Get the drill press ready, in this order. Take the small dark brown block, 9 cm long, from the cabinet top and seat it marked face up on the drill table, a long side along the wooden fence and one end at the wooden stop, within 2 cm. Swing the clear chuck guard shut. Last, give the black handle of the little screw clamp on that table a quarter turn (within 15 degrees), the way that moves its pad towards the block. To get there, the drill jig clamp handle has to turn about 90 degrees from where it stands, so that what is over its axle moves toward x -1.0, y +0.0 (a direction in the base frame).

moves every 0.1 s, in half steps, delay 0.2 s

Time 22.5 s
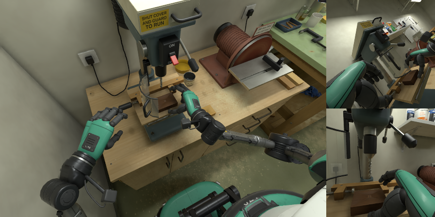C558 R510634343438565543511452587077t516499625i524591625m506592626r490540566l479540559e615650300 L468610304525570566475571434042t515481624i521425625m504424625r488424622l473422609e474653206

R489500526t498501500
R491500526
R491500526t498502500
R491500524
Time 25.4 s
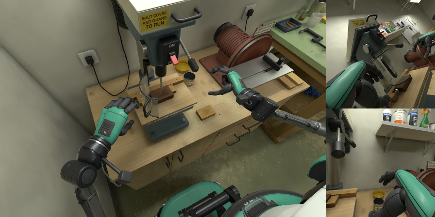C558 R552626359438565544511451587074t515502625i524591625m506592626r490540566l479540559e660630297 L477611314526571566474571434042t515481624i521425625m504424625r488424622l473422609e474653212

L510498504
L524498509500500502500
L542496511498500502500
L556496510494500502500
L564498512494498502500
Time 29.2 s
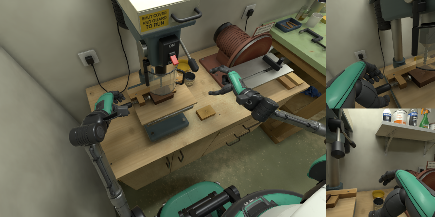C558 R552626359438565545511451586074t515502625i524591625m506592626r490540566l479540559e660630297 L462625333537584539540523411042t515482624i521424625m504425625r488424622l473422609e478650237

L509532516
L512526512
L510520508500500500500
L506512504
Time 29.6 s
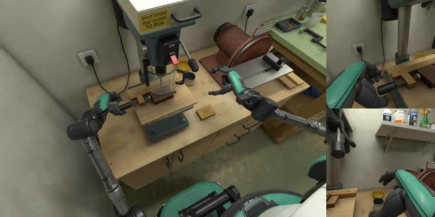C558 R552626359438565544511451586074t515502625i524591625m506592626r490540566l479540559e660630297 L459634338541584536542517411042t515482624i521424625m504425625r488424622l473422609e478649238

hold
hold
hold
L502500500t500496500i500505500m500505500r500505500l500504500
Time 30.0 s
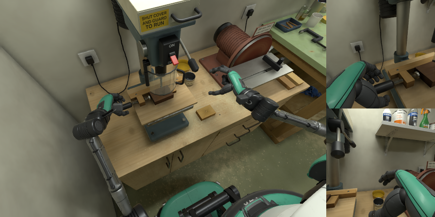C558 R552626359438565544511451586074t515502625i524591625m506592626r490540566l479540559e660630297 L460637339541584536542517411042t515482624i521424625m504425625r488424622l473422609e479650238

hold
L502500500t500496500i500505500m500505500r500505500l500504500
Lt500496500i500505500m500506500r500505500l500504500
Li500505500m500505500r500505500l500504500
Lt500496500i500505500m500506500r500505500l500505500
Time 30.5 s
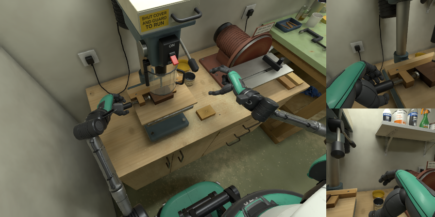C558 R552626359438565544511451586074t515502625i524591625m506592626r490540566l479540559e660630297 L461637339541584536542517411033t515478624i521430625m504430626r488429622l472426609e480650237

L500500500t500496500i500505500m500506500r500505500l500505500
Li500505500m500506500r500505500l500505500
Lt499496500i500501500m500501500r500505500l500505500
Lt499496500i500499500m500500499r500505500l500506500
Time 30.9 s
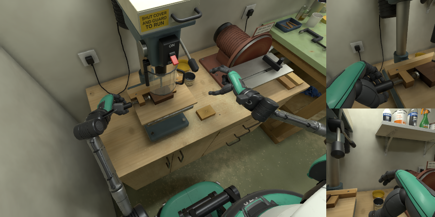C558 R552626359438565544511451586074t515502625i524591625m506592626r490540566l479540559e660630297 L461637339541584536542517411022t516473624i521435625m504437626r488436622l472432609e480650237

Lt500496499i500504499m500503499r500506500l500508500
Lt501486496i500510497m500507498
Lt502477492i499516495m500510497r500504499
Lt503474490i499516494m501510496r501505498
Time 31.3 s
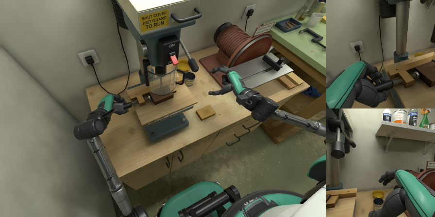C558 R552626359438565544511451586074t515502625i524591625m506592626r490540566l479540559e660630297 L461637339541584536542517411020t515471624i521436626m504437626r487441622l472440610e480650237

Lt503473490i499517495m501510496l500501500
hold
Lm500511496
L502498498i499517494
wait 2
L502498496510500504500
L502498494518500509500
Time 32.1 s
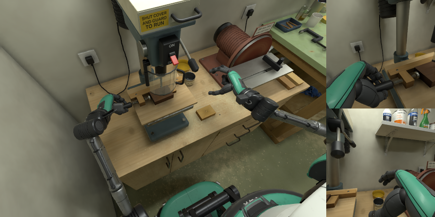C558 R552626359438565544511451587074t515502625i524591625m506592626r490540566l479540559e660630297 L461637339542584536542517411017t515470624i521438626m503439626r488443622l472443609e480650237

L504500492526500513500
L504500492533500515500e514524447
L504500492537500517500e514524441
L504502492537500517500
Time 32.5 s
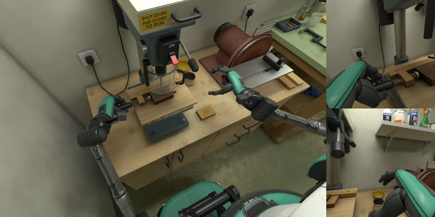C558 R552626359438565544511451587074t515502625i524591625m506592626r490540566l479540559e660630297 L461637339536580548540533414017t516470624i520437626m503439626r488443622l472443609e483654233

L504502492537500517500
L506502492535500517500
L506502494535500517500
L506502494537500515500
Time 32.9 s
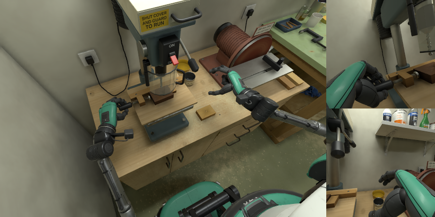C558 R552626359438565544511451587074t515502625i524591625m506592626r490540566l479540559e660630297 L461637339527569567534559426017t516470624i520437626m503439626r488443622l472443609e487658222

L506504494537500515500
L506504494537500517500e515506473
L504504494537500517500
L504506494535500517500e530508497
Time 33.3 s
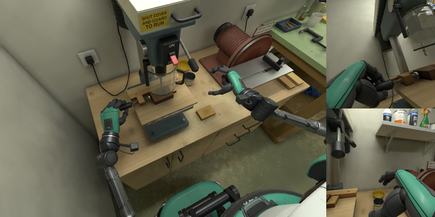C558 R552626359438565544511451587074t515502625i524591625m506592626r490540566l479540559e660630297 L461637338520552583525579444017t516470624i520437626m503439626r488443622l472443609e490660215

L504506494535500517500e538508513
L504506496535500515500e545508524
L504506496537498515500e539506531
L502506496537498517500e529502533
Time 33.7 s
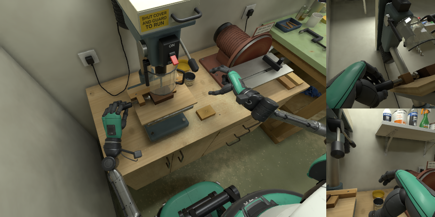C558 R552626359438565544511451586074t515502625i524591625m506592626r490540566l479540559e660630297 L461638338515531594515593466017t516470624i520437626m503439626r488443622l472443609e496662214

L502506496537500517500
L500506496537500517500
L500506498537500517500e504492544
L500506498535500515500e483490533
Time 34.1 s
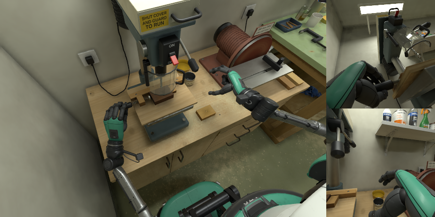C558 R552626359438565544511451587074t515502625i524591625m506592626r490540566l479540559e660630297 L461638338513507599504600492017t516470624i520437626m503439626r488442622l472443609e503662222

L500506498528500513500
L500504498522500511500
L500504498512500506500
hold
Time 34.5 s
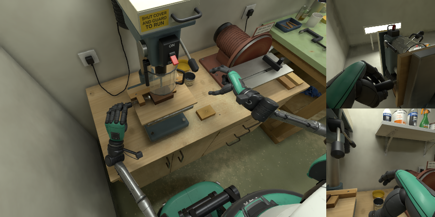C558 R552626359438565544511451586074t515502625i524591625m506592626r490540566l479540559e660630297 L461638338513485598493598516017t516470624i520437626m503439626r488442622l472443609e501660230

L500500496
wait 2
L498502496t501480493i500513495m501508496r500503499
Lt500493499i500505499m500503499r500501500
Lt500501500i500499500m500499500r500499500l500499500
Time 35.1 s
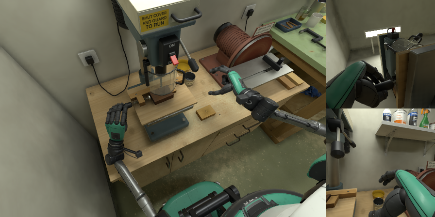C558 R552626359438565544511451587074t515502625i524591625m506592626r490540566l479540559e660630297 L461638338514482597491598519017t516470624i521437626m504439626r488442622l472443609e501659233

Lt500501500m500499500r500499500l500498500
Lt500502500i500499500m500499500r500498499l500497500
L498500496t500502500i500498500m500498500r500498499l500497500
L498500498t500505500i500495499m500494499r501495499l500493500
L498500496t500510500i500490499m500487498r500489499l499486500
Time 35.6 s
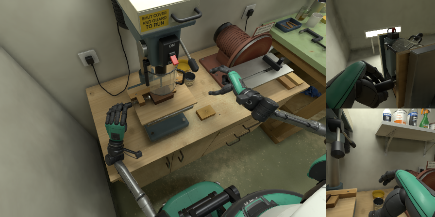C558 R552626359438565544511451587074t515502625i524591625m506592626r490540566l479540559e660630297 L461639338513482597491598519022t515472624i521434626m503436627r487440622l472441609e500659233

L500500488t500514500i500487499m501486498r500483499l500482500
L501500474t500516500i500485500m501484499r500482500l499479500
L504500448t500515500i500485500m500486500r500482500l500482499e512514456
L511502426i500490500m500490500r500488500l501488499e522518435
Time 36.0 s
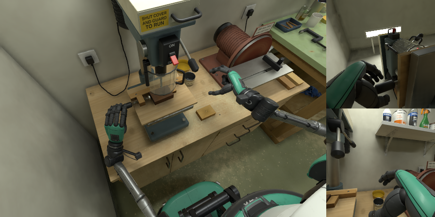C558 R552626359438565544511451586074t515502625i524591625m506592626r490540566l479540559e660630297 L461639336513482598491598519046t515484624i521423625m504423625r488425621l472424610e501660232

L523500415r500493500
L533498419t500501500
L530500439
L519500463
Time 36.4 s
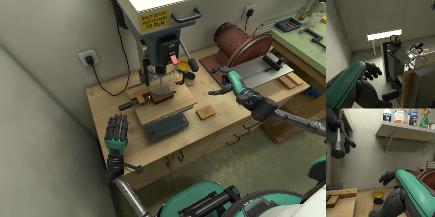C558 R552626359438565544511451586074t515502625i524591625m506592626r490540566l479540559e660630297 L464639320513483598491598518070t515496624i521411625m504411625r488410621l472410609e506663219

L507500484
L502500496
hold
hold
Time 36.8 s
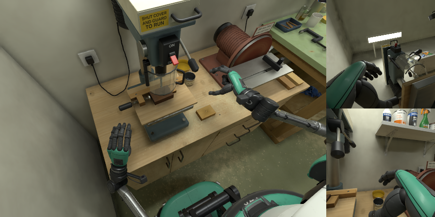C558 R552626359438565544511451586074t515502625i524591625m506592626r490540566l479540559e660630297 L468639313513483598491598519070t515496624i521411625m504410625r488410621l473410609e512664212

hold
hold
hold
hold
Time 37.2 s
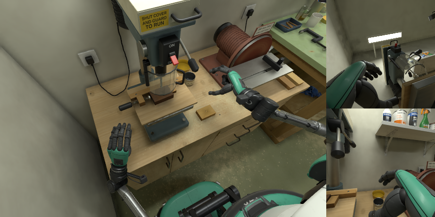C558 R552626359438565544511451586074t515502625i524591625m506592626r490540566l479540559e660630297 L468639313513482598491598519070t515496624i521411625m504410625r488410621l473410609e512664212

hold
hold
hold
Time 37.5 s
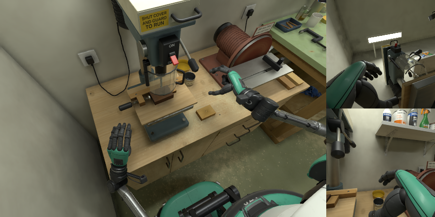C558 R552626359438565544511451586074t515502625i524591625m506592626r490540566l479540559e660630297 L468639313513482598491598519070t515496624i521411625m504410625r488410621l473410609e512664212

hold
hold
hold
hold
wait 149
done
